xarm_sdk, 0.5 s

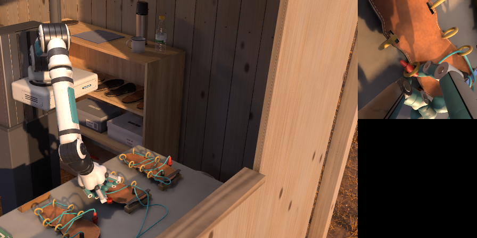R 563 -224 49, 9 51 -86, 99 -9 5, 37, tips 0 25 107, 14 -5 147, 16 22 108, -16 22 108, -17 -5 147. Base. Camera 1419 -1240 975, -44 79 -43, 85 51 7
arm.set_servo_cartesian([562.7, -223.6, 49.1, 176.8, -30.9, 86.5])
arm.set_gripper_position(199)
arm.move_thumb(0.0, 25.3, 106.9)
arm.move_index(14.1, -5.3, 147.0)
arm.move_middle(15.9, 22.2, 108.4)
arm.move_ring(-16.1, 21.5, 108.0)
arm.move_little(-16.8, -5.2, 147.5)
base.move(0.0, 0.0, 0.0)

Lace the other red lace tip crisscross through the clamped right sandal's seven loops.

arm.set_servo_cartesian([536.5, -230.9, 54.5, 173.8, -35.7, 94.7])
arm.set_gripper_position(195)
arm.move_thumb(0.0, 25.3, 108.7)
arm.move_index(14.9, -4.8, 147.1)
arm.move_middle(16.2, 21.4, 108.3)
arm.move_ring(-16.0, 21.5, 107.8)
arm.move_little(-15.0, -4.7, 146.5)
base.move(0.0, 0.1, 0.0)
